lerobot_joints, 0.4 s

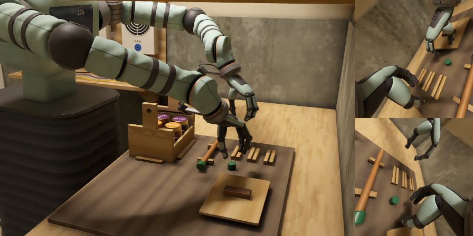R joints 83 35 -92 68 96 -31 2, 617 -48 877, 15 -4 -99, 56 83 5, 40, tips 12 13 104, 20 65 105, 5 65 105. L joints 75 47 -76 90 69 -64 72, 585 111 920, -1 0 -100, -96 28 1, 33, tips 12 -16 105, 20 -62 106, 6 -62 105. Torso joints 274. Base. Camera 858 -893 1272, -40 85 -33, 90 43 0
{"right_j1.pos": 82.8, "right_j2.pos": 35.1, "right_j3.pos": -92.0, "right_j4.pos": 67.5, "right_j5.pos": 95.6, "right_j6.pos": -30.7, "right_j7.pos": 1.6, "right_grip.pos": 50, "right_thumb_x.pos": 12.5, "right_thumb_y.pos": 12.5, "right_thumb_z.pos": 104.4, "right_index_x.pos": 20.2, "right_index_y.pos": 65.3, "right_index_z.pos": 105.2, "right_middle_x.pos": 5.1, "right_middle_y.pos": 65.5, "right_middle_z.pos": 105.5, "left_j1.pos": 75.5, "left_j2.pos": 47.1, "left_j3.pos": -75.7, "left_j4.pos": 90.3, "left_j5.pos": 69.4, "left_j6.pos": -63.7, "left_j7.pos": 71.6, "left_grip.pos": 41, "left_thumb_x.pos": 12.3, "left_thumb_y.pos": -16.4, "left_thumb_z.pos": 104.8, "left_index_x.pos": 20.0, "left_index_y.pos": -62.3, "left_index_z.pos": 105.6, "left_middle_x.pos": 5.9, "left_middle_y.pos": -62.3, "left_middle_z.pos": 105.0, "t1.pos": 273.9, "forward.pos": 0.0, "left.pos": 0.0, "turn_left.pos": 0.0}

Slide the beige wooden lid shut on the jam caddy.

{"right_j1.pos": 73.8, "right_j2.pos": 39.9, "right_j3.pos": -78.1, "right_j4.pos": 64.0, "right_j5.pos": 110.2, "right_j6.pos": -36.2, "right_j7.pos": -39.4, "right_grip.pos": 50, "right_thumb_x.pos": 12.6, "right_thumb_y.pos": 12.6, "right_thumb_z.pos": 104.4, "right_index_x.pos": 20.2, "right_index_y.pos": 65.3, "right_index_z.pos": 105.1, "right_middle_x.pos": 5.1, "right_middle_y.pos": 66.3, "right_middle_z.pos": 105.4, "left_j1.pos": 74.8, "left_j2.pos": 30.7, "left_j3.pos": -76.9, "left_j4.pos": 75.1, "left_j5.pos": 63.8, "left_j6.pos": -60.9, "left_j7.pos": 70.7, "left_grip.pos": 42, "left_thumb_x.pos": 12.4, "left_thumb_y.pos": -16.5, "left_thumb_z.pos": 104.8, "left_index_x.pos": 20.0, "left_index_y.pos": -62.4, "left_index_z.pos": 105.6, "left_middle_x.pos": 5.9, "left_middle_y.pos": -62.4, "left_middle_z.pos": 105.0, "t1.pos": 273.9, "forward.pos": 0.1, "left.pos": 0.0, "turn_left.pos": 0.0}
